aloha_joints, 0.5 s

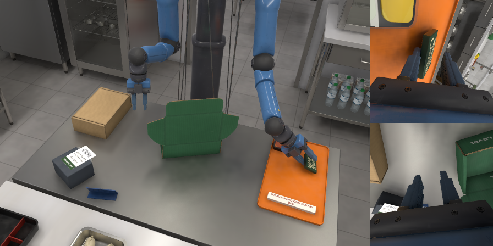R joints 22 -14 128 7 -101 -24, 374 -308 151, 26 2 -96, -7 100 0, 34. L joints 4 15 63 -52 -69 -1, 548 411 39, 17 75 -64, 15 63 77, 40. Torso joints 816. Base. Camera 1573 -119 1111, -75 0 -66, -2 100 3
[0.067, 0.259, 1.092, -0.901, -1.207, -0.018, 0.43, 0.391, -0.240, 2.236, 0.122, -1.757, -0.419, 0.36, 0.816, 0.000, 0.000, 0.000]

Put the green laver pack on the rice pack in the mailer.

[0.014, 0.228, 1.152, -0.884, -1.264, -0.010, 0.43, 0.390, -0.240, 2.237, 0.121, -1.756, -0.419, 0.36, 0.816, 0.000, 0.000, 0.000]
